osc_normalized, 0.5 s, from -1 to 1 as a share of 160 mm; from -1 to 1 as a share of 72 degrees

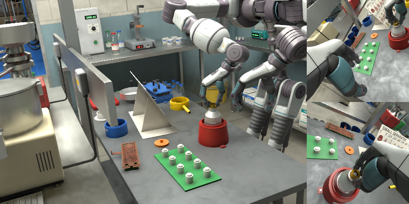R 502 181 197, -1 0 -100, 82 -57 -1, 19, tips 19 38 153, 33 81 155, 8 75 154. L 569 539 306, 1 0 -100, -65 76 -1, 69, tips 21 -13 153, 34 -102 155, 9 -103 155. Base. Camera 1265 1349 716, -35 -88 -34, -91 40 -9

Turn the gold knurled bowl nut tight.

[0.004, -0.006, 0.002, 0.001, -0.001, -0.050, 0.95, 0.005, -0.005, -0.001, 0.000, 0.000, 0.000, 0.000, 0.000, 0.000, 0.000, 0.000, 0.000, 0.000, 0.000, 0.000, -0.17, 0.000, 0.000, 0.000, 0.000, 0.000, 0.000, 0.000, 0.000, 0.000, 0.000, 0.000, 0.000]
